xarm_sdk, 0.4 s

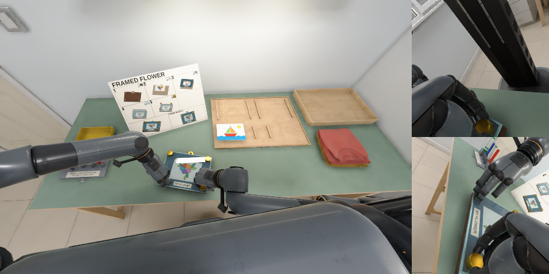R 301 -32 803, -1 0 -100, 58 81 0, 13, tips 17 33 122, 25 66 125, 6 58 122, -13 42 57. L 357 147 803, 0 1 -100, 75 66 0, 15, tips 16 -29 123, 25 -61 125, 6 -60 124, -14 -42 56. Base. Head -9 57. Camera 120 -11 1471, 54 -8 -84, -16 -99 0
right.set_servo_cartesian([301.5, -32.1, 803.2, -180.0, -0.4, 144.3])
right.set_gripper_position(115)
right.move_thumb(17.1, 32.7, 122.2)
right.move_index(25.3, 66.2, 124.5)
right.move_middle(5.6, 58.3, 122.2)
right.move_ring(-13.5, 41.9, 57.0)
left.set_servo_cartesian([357.2, 146.7, 802.8, 179.8, -0.4, 131.1])
left.set_gripper_position(136)
left.move_thumb(16.4, -28.8, 123.2)
left.move_index(24.8, -61.3, 124.7)
left.move_middle(5.6, -60.0, 123.9)
left.move_ring(-13.5, -42.2, 56.4)
base.move(0.0, 0.0, 0.0)
head.move(-8.9, 57.1)

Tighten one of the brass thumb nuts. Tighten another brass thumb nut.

right.set_servo_cartesian([303.4, -35.3, 803.1, -180.1, 0.1, 109.8])
right.set_gripper_position(0)
right.move_thumb(21.0, 59.6, 110.5)
right.move_index(23.3, 46.5, 117.6)
right.move_middle(5.6, 51.3, 119.2)
right.move_ring(-13.5, 42.9, 56.0)
left.set_servo_cartesian([355.0, 147.0, 803.8, 180.2, -0.2, 97.1])
left.set_gripper_position(5)
left.move_thumb(19.6, -54.6, 113.9)
left.move_index(23.8, -44.8, 118.9)
left.move_middle(5.6, -48.3, 118.0)
left.move_ring(-13.4, -42.1, 56.3)
